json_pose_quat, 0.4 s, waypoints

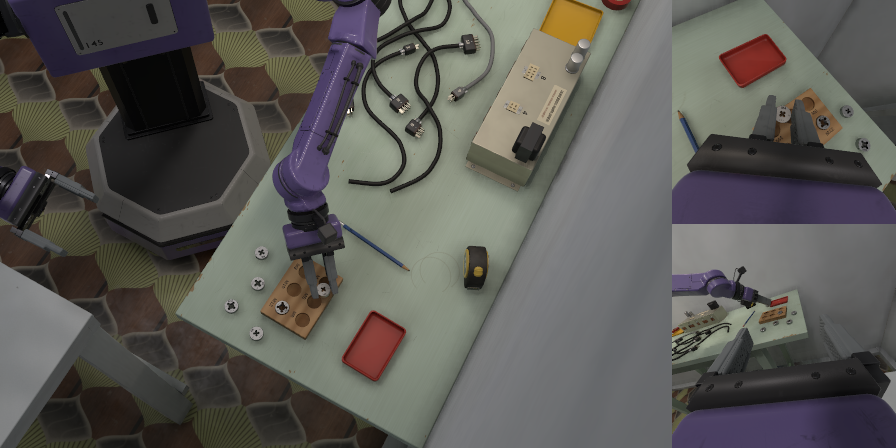R 502 -150 146, 67 74 -7, 73 -67 -14, 94. L 704 231 68, 73 -2 -69, -3 -100 0, 24. Camera 1107 116 1368, -36 12 -92, 28 96 1
{"right": {"position": [0.502, -0.150, 0.146], "rotation": [0.319, -0.687, -0.250, -0.603], "gripper": 0.094}, "left": {"position": [0.704, 0.231, 0.068], "rotation": [0.007, 0.918, -0.015, 0.397], "gripper": 0.024}}

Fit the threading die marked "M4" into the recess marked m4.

{"right": {"rotation": [0.318, -0.687, -0.250, -0.603]}, "left": {"position": [0.684, 0.242, 0.045], "rotation": [0.004, 0.919, -0.010, 0.394], "gripper": 0.018}}
